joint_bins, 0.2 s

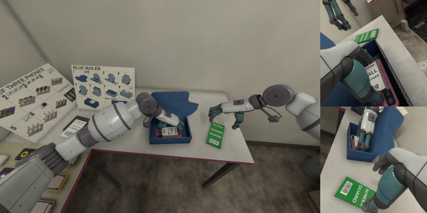R joints 37 76 -26 118 93 -56 -33, 546 -346 129, -1 0 -100, 50 86 0, 94, tips 21 0 153, 30 115 154, 6 115 154. L joints 61 30 -59 108 69 -70 -28, 555 -71 37, -1 -2 -100, -1 100 -2, 85, tips 21 -7 154, 30 -111 155, 5 -112 154. Torso joints 502. Base. Head -2 47. Camera 181 -3 651, 69 -2 -73, -3 -100 0

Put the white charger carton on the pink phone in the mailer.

128 128 128 128 128 128 128 202 128 128 128 128 128 128 128 128 128 128 128 128 127 128 128 127 149 128 128 128 128 128 128 128 128 128 128 128 128 128 128 128
